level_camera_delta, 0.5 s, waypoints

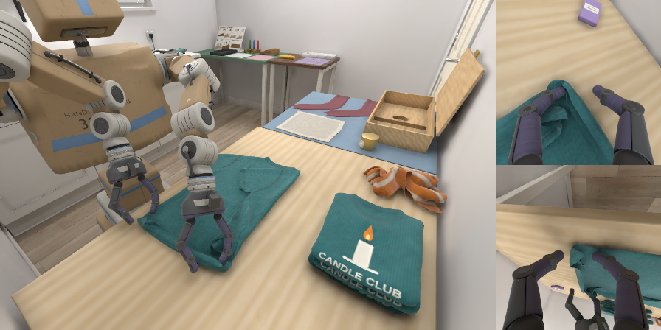R -286 442 420, 26 86 -45, 62 21 75, 44, tips 0 -31 146, 0 29 146. L -89 438 278, 10 74 -66, -86 -27 -43, 43, tips 0 31 146, 0 -29 146. Base. Camera 468, -1 57 82, 100 1 0

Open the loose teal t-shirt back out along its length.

R495503494500500500503t500499500i500502500 L494504497500503501504t500501501i500496501 B500500500
